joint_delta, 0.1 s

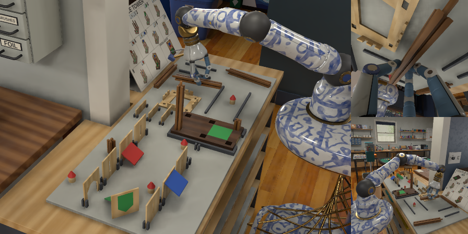R joints -30 61 -60 74 -137 -89 -117, 544 -8 72, -33 -1 -95, -2 -100 2, 10, tips 0 -29 146, 5 1 146, -5 2 146. Torso joints 529. Base. Camera 37 1525 991, 30 -77 -57, -92 -40 4

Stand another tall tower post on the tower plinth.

R458492455544531511478512t500520492i474486479m526486479 B500500500
